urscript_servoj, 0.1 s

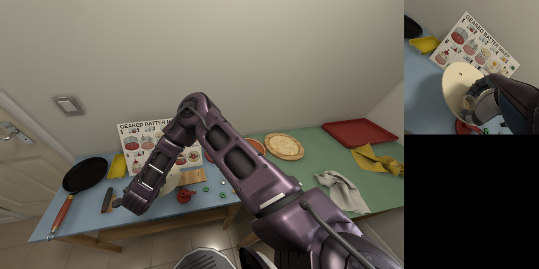R joints 98 -4 -128 113 54 -81 146, 414 57 174, 3 0 -100, 95 -30 3, 27, tips 13 19 104, 20 58 105, 5 59 106, -9 36 47, -18 35 43. Torso joints 761. Base. Head -21 44. Camera 128 -30 706, 67 -25 -70, -36 -93 0
servoj([1.7045, -0.0713, -2.2401, 1.9639, 0.9422, -1.4208, 2.5479])
rq_move(171)
set_thumb([0.013, 0.019, 0.104])
set_index([0.020, 0.058, 0.105])
set_middle([0.005, 0.059, 0.106])
set_ring([-0.009, 0.036, 0.047])
set_little([-0.018, 0.035, 0.043])
set_torso([0.761])
set_base([0.000, 0.000, 0.0000])
set_head([-0.3631, 0.7693])

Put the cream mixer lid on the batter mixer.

servoj([1.8294, 0.0728, -2.3056, 2.1277, 0.9080, -1.3589, 2.5522])
rq_move(218)
set_thumb([0.014, 0.036, 0.100])
set_index([0.019, 0.049, 0.103])
set_middle([0.005, 0.048, 0.102])
set_ring([-0.009, 0.035, 0.047])
set_torso([0.758])
